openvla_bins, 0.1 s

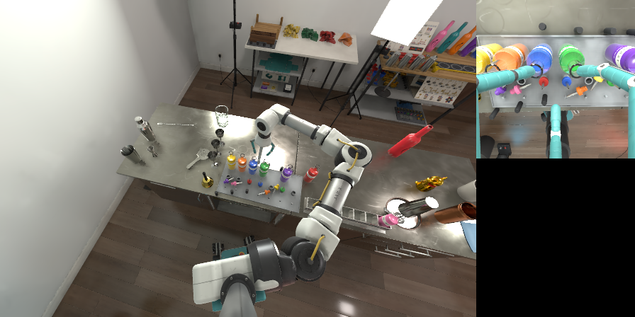R 127 -13 1046, 1 51 86, 71 60 -37, 66, tips 0 -39 199, 34 20 200, -34 20 200. Base. Camera 1143, 0 -50 -87

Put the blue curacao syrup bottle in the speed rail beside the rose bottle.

124 130 135 128 128 128 97 128 128 128 128 128 128 128 128 128 128 128 128
